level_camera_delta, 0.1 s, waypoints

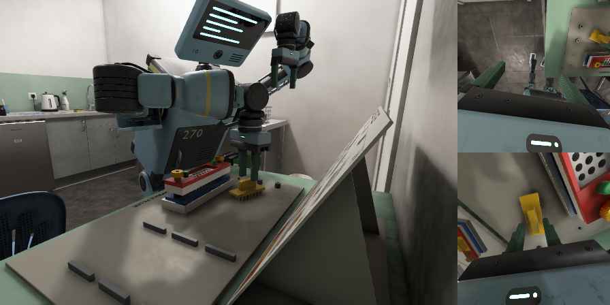R 57 211 643, 0 100 0, -61 0 79, 37. L 204 -40 940, 0 100 0, -71 0 -70, 110. Base. Camera 282, 0 23 97, 100 -2 0

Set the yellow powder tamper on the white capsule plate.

R499522500500501500500 L501501499 B500500500
